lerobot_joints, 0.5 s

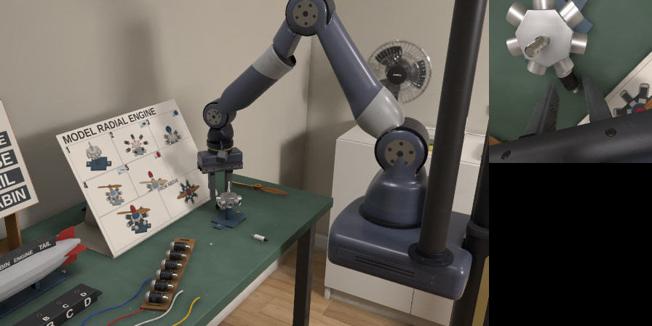R joints -11 44 90 0 46 -133, 502 85 50, -1 0 -100, 59 80 0, 31. Torso joints 542. Base. Camera -212 1162 625, 48 -80 -35, -86 -52 2
{"j1.pos": -10.7, "j2.pos": 43.8, "j3.pos": 90.5, "j4.pos": 0.1, "j5.pos": 46.0, "j6.pos": -132.9, "grip.pos": 28, "t1.pos": 541.7, "forward.pos": 0.0, "left.pos": 0.0, "turn_left.pos": 0.0}

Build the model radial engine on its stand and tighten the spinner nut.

{"j1.pos": -7.7, "j2.pos": 48.1, "j3.pos": 85.5, "j4.pos": 7.7, "j5.pos": 54.0, "j6.pos": -147.0, "grip.pos": 29, "t1.pos": 541.7, "forward.pos": 0.1, "left.pos": 0.2, "turn_left.pos": 0.0}
